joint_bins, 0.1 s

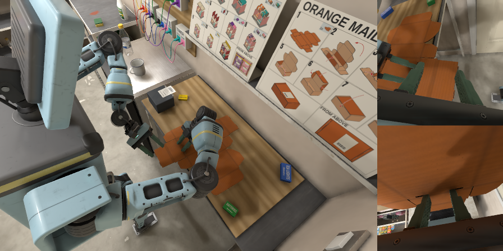R joints 85 22 -83 73 106 -104 61, 419 -114 909, -63 8 -77, -13 -99 0, 35. L joints 117 11 -125 135 8 -48 59, 298 -90 974, 30 -73 -61, -86 8 -51, 57. Torso joints 481. Base. Camera 194 -477 1713, 34 45 -83, 79 -61 -1

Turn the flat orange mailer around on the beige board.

138 130 110 136 131 128 110 73 128 128 128 128 128 128 128 132 128 128 128 128
